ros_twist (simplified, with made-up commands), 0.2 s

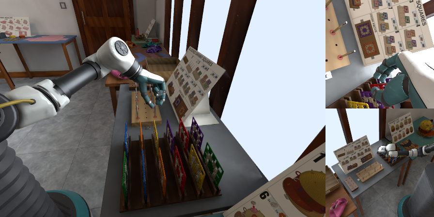R 440 -505 145, -13 -33 -93, 91 -42 2, 17, tips 15 30 123, 24 62 125, 6 63 125, -10 40 65, -21 39 59. Base. Camera -1 -700 445, 78 29 -56, 37 -93 3

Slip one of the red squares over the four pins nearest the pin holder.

twist: {linear: {x: -0.034, y: -0.190, z: -0.011}, angular: {x: -0.25, y: -0.01, z: -0.83}}
gripper: {position: 0.000}
thumb: {thumb_x: 0.013, thumb_y: 0.092, thumb_z: -0.032}
index: {index_x: -0.008, index_y: -0.053, index_z: -0.015}
middle: {middle_x: 0.000, middle_y: -0.044, middle_z: -0.020}
ring: {ring_x: 0.000, ring_y: 0.000, ring_z: -0.021}
little: {little_x: -0.002, little_y: 0.000, little_z: -0.017}
cmd_vel: {linear: {x: 0.000, y: 0.000}, angular: {z: 0.00}}
